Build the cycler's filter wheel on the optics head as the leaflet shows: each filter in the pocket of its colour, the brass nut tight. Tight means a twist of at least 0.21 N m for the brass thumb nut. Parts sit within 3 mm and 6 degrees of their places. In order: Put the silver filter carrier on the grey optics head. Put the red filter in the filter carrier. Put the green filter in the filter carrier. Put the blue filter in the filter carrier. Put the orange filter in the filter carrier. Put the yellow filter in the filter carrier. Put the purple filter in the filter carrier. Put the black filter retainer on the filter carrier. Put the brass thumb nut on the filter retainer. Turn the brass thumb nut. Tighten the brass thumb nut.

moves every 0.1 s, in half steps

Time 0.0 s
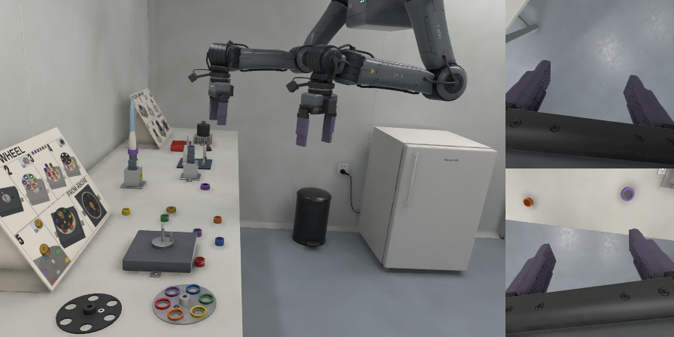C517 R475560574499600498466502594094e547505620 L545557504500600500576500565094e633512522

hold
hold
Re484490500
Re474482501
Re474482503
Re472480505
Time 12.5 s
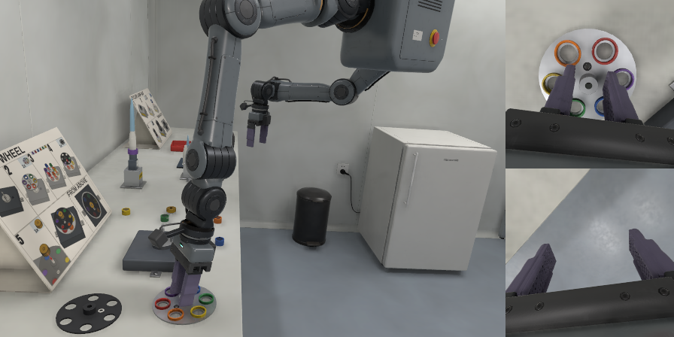C517 R511591634497600499550502586094e589531615 L471625421482598489447500585037e488486450

hold
hold
L500502500500500500463
R500500502
hold
hold
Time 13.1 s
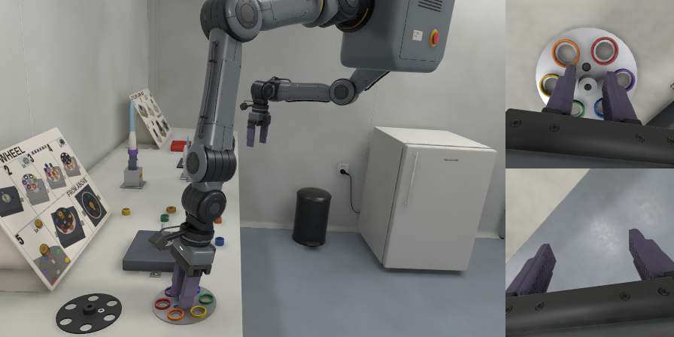C517 R511591634497600499550502586094e589531615 L470627422482598490447499585028e488486450

L502502498
hold
L500498500500498500500
L502484500500492500500
L500466498500484500500
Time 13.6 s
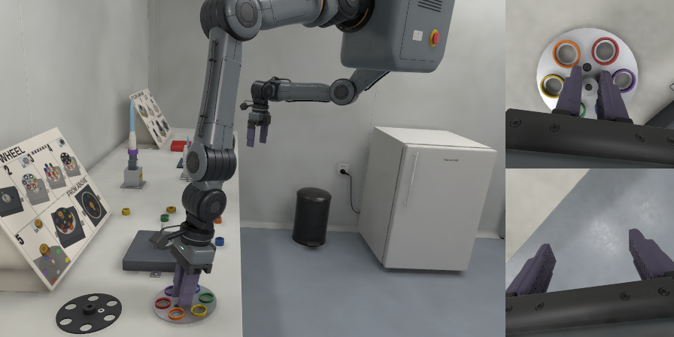C517 R511591634498600499550502586094e589531615 L471626422483598489445499583023e488485450

L498456500500474500500
L498456502500466500500
L499460506500464500500
L497464510500464500500
L494470515500464498500
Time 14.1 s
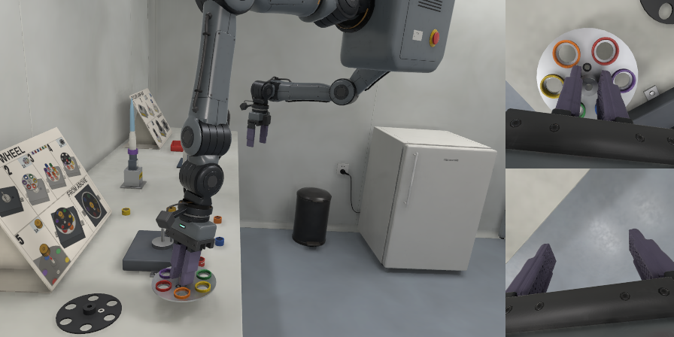C517 R511591634497600499550502586094e589531615 L470614423486598484422499563023e484473452

L492474517500464498500
L492476519500466500500
L494478521500466500500
L491482523500464500500
L491484523500464500500
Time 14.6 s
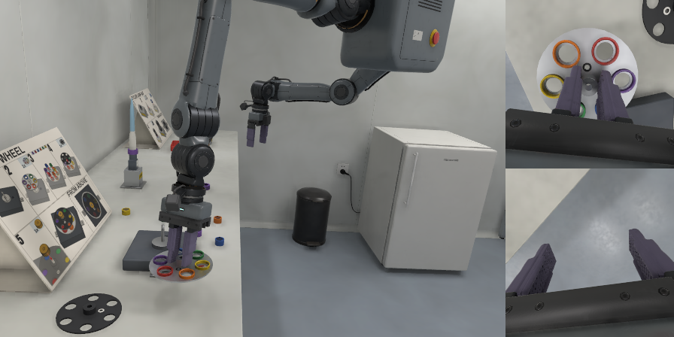C517 R511591634497600499550502586094e589531615 L468608428493598480405500532023e483466454

L491486525500464500500
L491488525500464500500
L491490525500464498500
L491492525500464500500
L491494525500464500500
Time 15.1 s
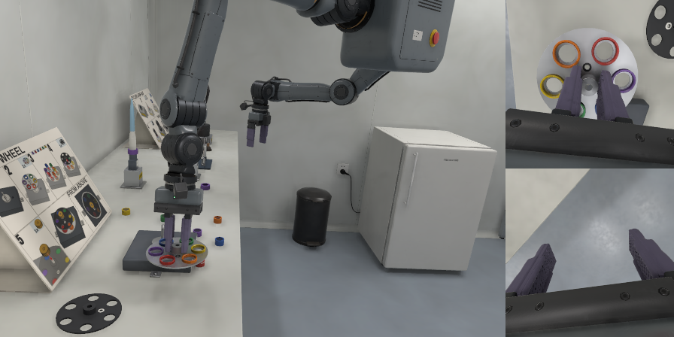C517 R511591634497600499550502586094e589531615 L466605435500598479400500498023e482463454

L491494527502464500500
L491494527500466500500
L489494527500466500500
L491494527500464498500
L489494527500464500500
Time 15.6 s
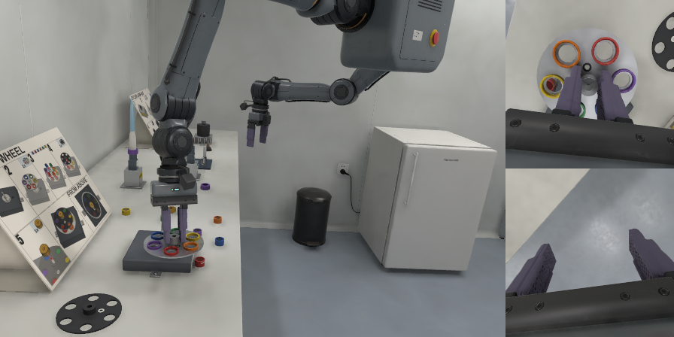C517 R511591634497600499550502586094e589531615 L463604443508598481407500464023e482464454

L489496527500464500500
L491496531500464500500
L491494531500466500500
L489494529500466500500
L487494530502464500500
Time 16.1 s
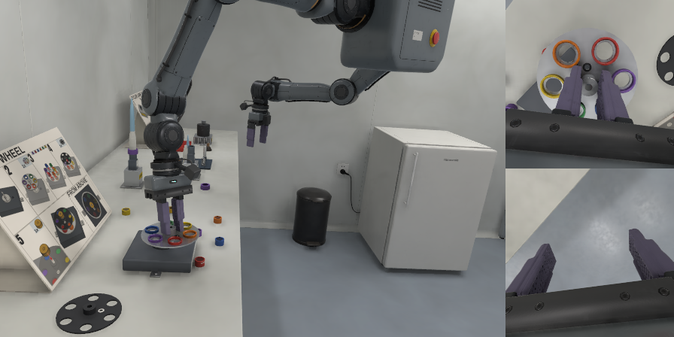C517 R511591634497600499550502586094e589531615 L460602451513598484424500434023e482466454

L488494532500464500500
L486494534500464500500
L488496534500464500500
L486496536500464500500
L484496538500464500500
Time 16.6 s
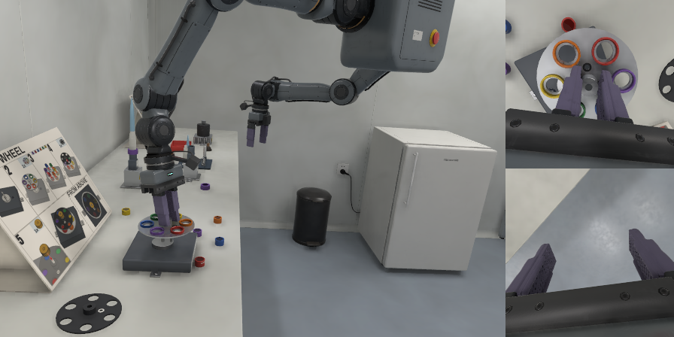C517 R511591634497600499550502586094e589531615 L457601460518598490452500412023e482469455

L484498540502466500500
L484500540502466500500
L487512530500472500500
L488522521500480500500
L495516513500488500500
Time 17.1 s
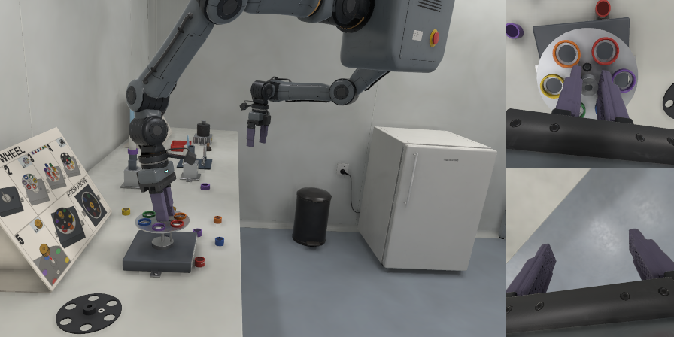C517 R511591634497600499550502586094e589531615 L453603469520598496479500402023e481475456

hold
hold
L500500498
hold
L502502498498502500500
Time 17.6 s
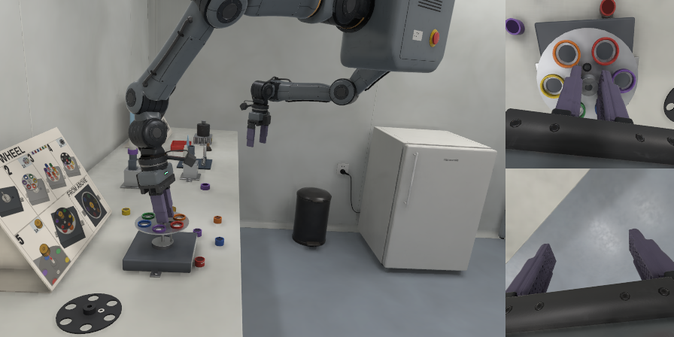C517 R511591634497600499550502586094e589531615 L453604470520598496480500402023e481476456

L502504496498504500500
L500508498
L500510498
L500512500
L500512498
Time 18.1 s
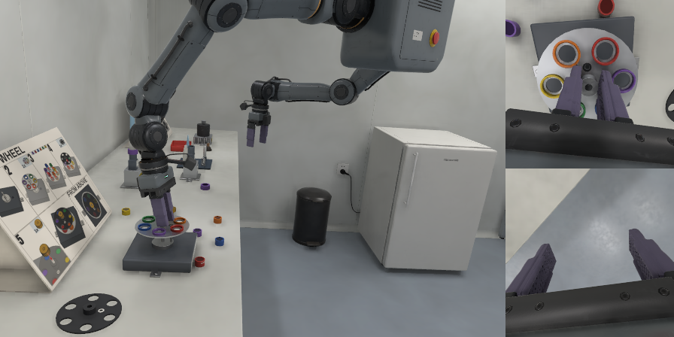C517 R511591634497600499550502586094e589531615 L453607470520598495479500402023e481478457

L500514498
L500516498
hold
hold
hold
L500502500
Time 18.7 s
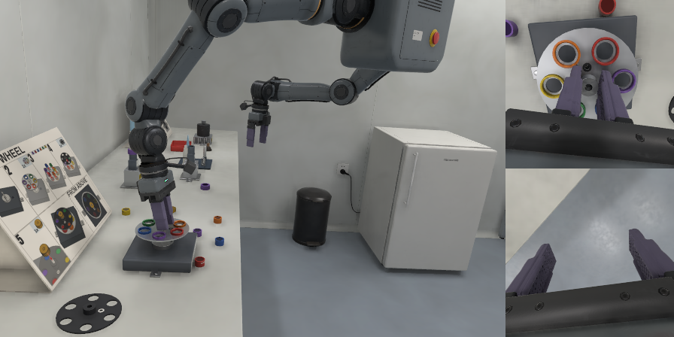C517 R511591634497600499550502586094e589531615 L453609470520598495479500402023e481480457

L500498502
hold
L500500500
L500504498
L500508498
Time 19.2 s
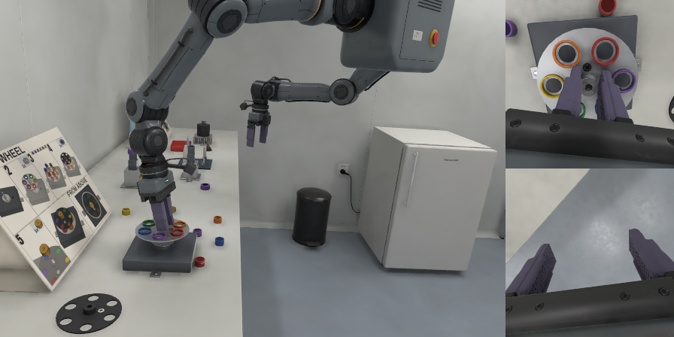C517 R511591634497600499550502586094e589531615 L453609470520598495479500402023e481481457

hold
hold
hold
L500506500
L500514500
L500522500
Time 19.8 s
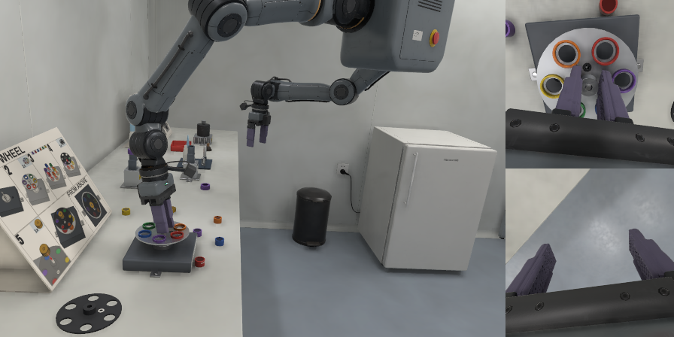C517 R511591634497600499550502586094e589531615 L453611470520598495479500402023e481483458

L500524500
L500524500
L500520500
L500512500
hold
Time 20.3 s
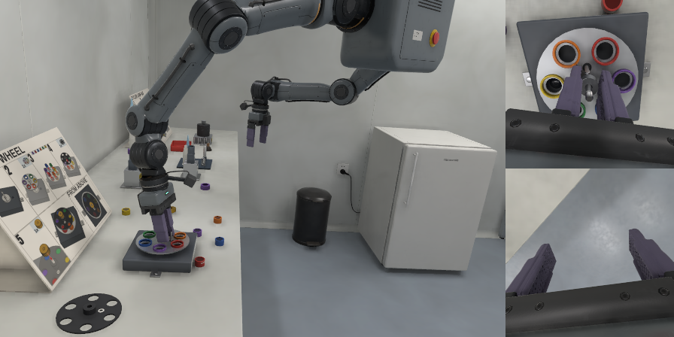C517 R511591634497600499550502586094e589531615 L453617470520598495479500402023e481488459

hold
L498502498500500500514
L498502498500500500507
L500502500
hold
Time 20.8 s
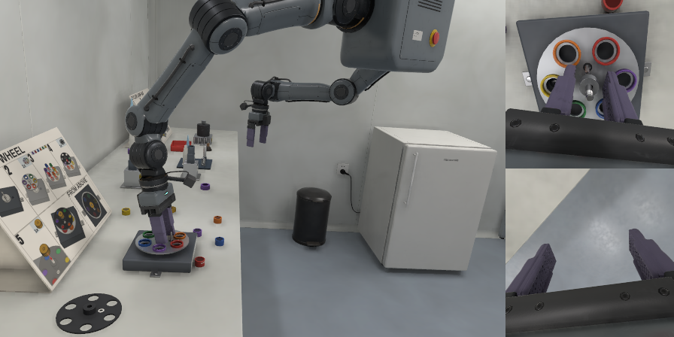C517 R511591634497600499550502586094e589531615 L453617470520598495479500402034e481489459

L502488498500498502500
L506468497500496502500
L527464487501492508508
L562478475504484516500
L589498468504476518500
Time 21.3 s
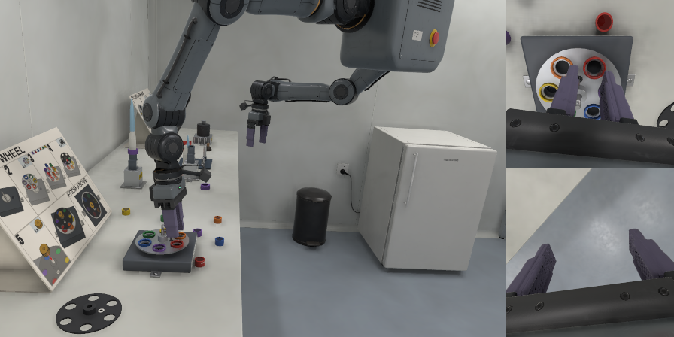C517 R511591634497600499550502586094e589531615 L460611467514599497486499401030e482475455

L593516467502474520500
L574530475502478518500
L547540485501484512500
L521534492501492508500
L506516497
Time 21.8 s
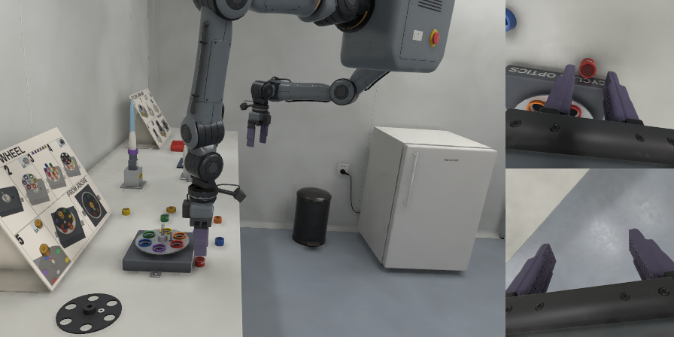C517 R511591634497600499550502586094e589531615 L477619461500600500503500400038e483474453

hold
hold
hold
L500512502
L500522502502498500500
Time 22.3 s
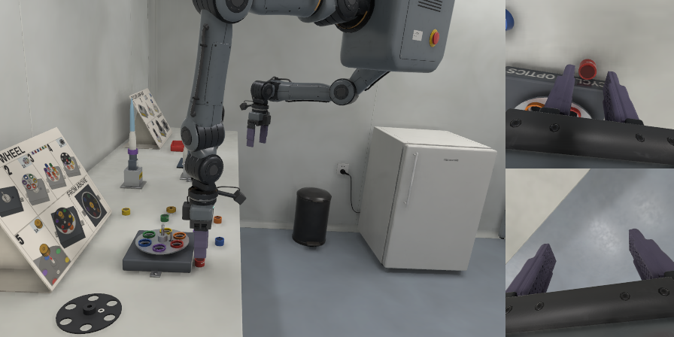C517 R511591634497600499550502586094e589531615 L476621461500600500503500400038e483475453

L500526504
L500526502
L498524502
L500520502
L500512500
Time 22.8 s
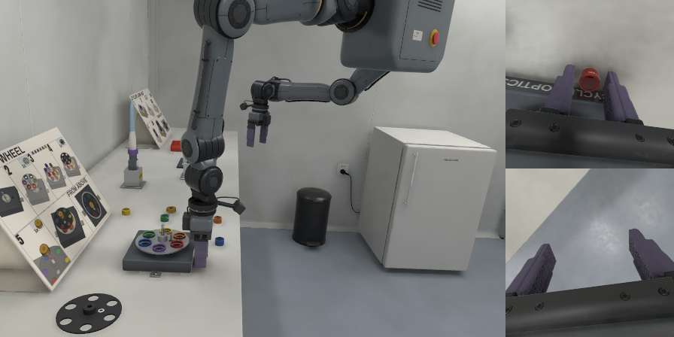C517 R511591634497600499550502586094e589531615 L477627462500600501504501400038e485482453

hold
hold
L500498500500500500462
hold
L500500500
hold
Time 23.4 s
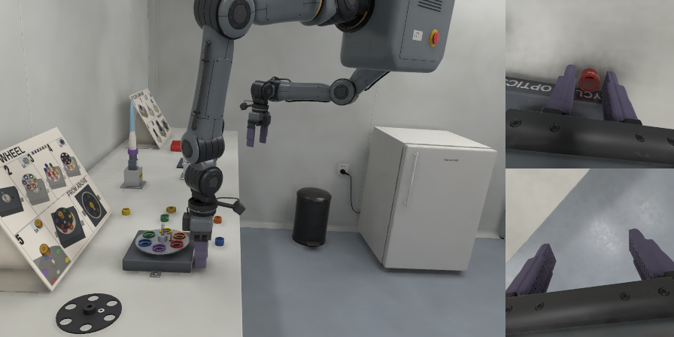C517 R511591634497600499550502586094e589531615 L476627461500600501504501400036e485483453

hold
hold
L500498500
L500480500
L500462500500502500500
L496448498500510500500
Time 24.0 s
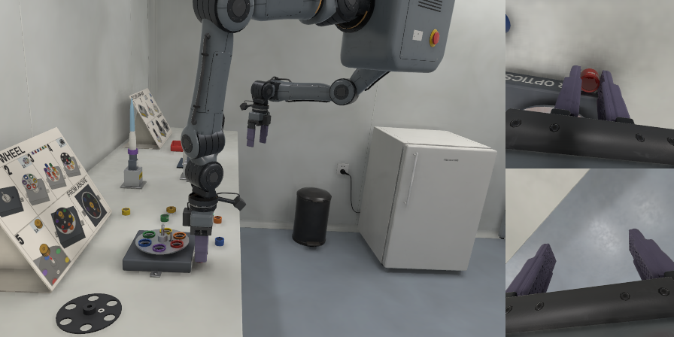C517 R511591634497600499550502586094e589531615 L476623462500600500503500400025e484478453

L494444499500520500500
L488452499500528498500
L480464502500532498500
L471476507500534500500
L465486508500534500500
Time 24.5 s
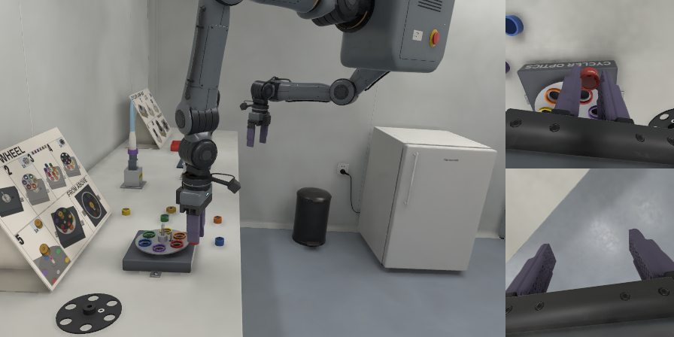C517 R511591634497600499550502586094e589531615 L473612462500600500480500402024e482467454

L463496508500534500500
L461504510500532500500
L465514510500528500500
L475520507500522500500
L486514504500512502500
